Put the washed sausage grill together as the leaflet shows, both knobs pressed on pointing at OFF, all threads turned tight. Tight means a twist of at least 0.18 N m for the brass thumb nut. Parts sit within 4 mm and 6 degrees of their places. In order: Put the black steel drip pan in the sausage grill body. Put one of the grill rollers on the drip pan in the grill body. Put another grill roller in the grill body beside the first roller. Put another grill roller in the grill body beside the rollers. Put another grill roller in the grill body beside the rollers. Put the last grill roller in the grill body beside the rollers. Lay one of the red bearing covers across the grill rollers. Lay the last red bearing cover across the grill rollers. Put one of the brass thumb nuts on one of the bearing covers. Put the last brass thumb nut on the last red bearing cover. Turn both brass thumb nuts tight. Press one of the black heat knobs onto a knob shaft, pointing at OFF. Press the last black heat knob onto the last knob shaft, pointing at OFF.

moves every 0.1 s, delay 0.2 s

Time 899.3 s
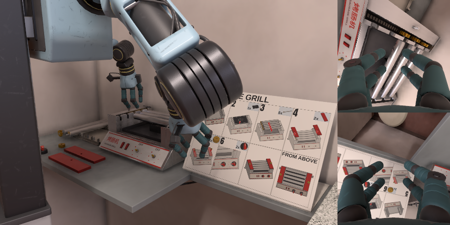C514 R517575447527589537408513536036t519474631i519526631m481526631r481474631e512514351 L460563550511595530517469593029t519522631i519477631m481478631r481523631e383489551

L438515546499463503500
L439523545500464503500
L442531543501466503500
L444537541502467503500
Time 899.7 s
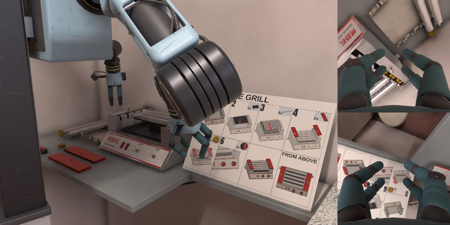C514 R517575447527589537408513536036t519474631i519526631m481526631r481474631e512514351 L439565565496596527477473593029t519522631i519477631m481478631r481523631e373477548

L449542538503469504500
L454543534504471504500
L464539526504476503500
L475531517504481502500
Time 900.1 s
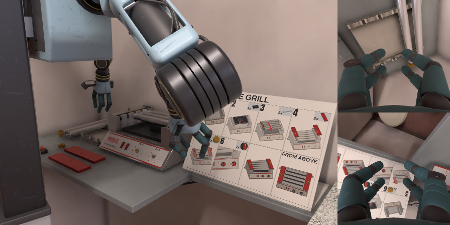C514 R517574447527589537408513536036t519474631i519526631m481526631r481474631e512514351 L419576579483596523444471577029t519522631i519477631m481478631r481523631e372476547

L486520508
L494510502502495501500
hold
hold
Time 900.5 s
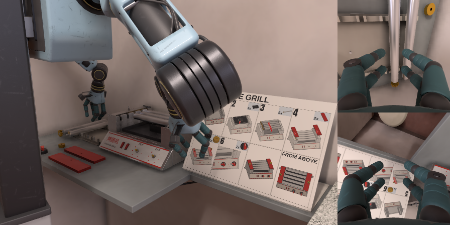C514 R517575447527589537408513536036t519474631i519526631m481526631r481474631e512514351 L409588586475594521428467561029t519522631i519477631m481478631r481523631e375482548

hold
L500499499
hold
hold
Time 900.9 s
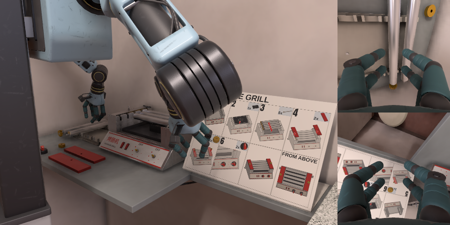C514 R517575447527589537408513536036t519474631i519526631m481526631r481474631e512514351 L409589586474594522427466560029t519522631i519477631m481478631r481523631e375483548

L500498498
hold
hold
L500499499
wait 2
L497511503
L495521506
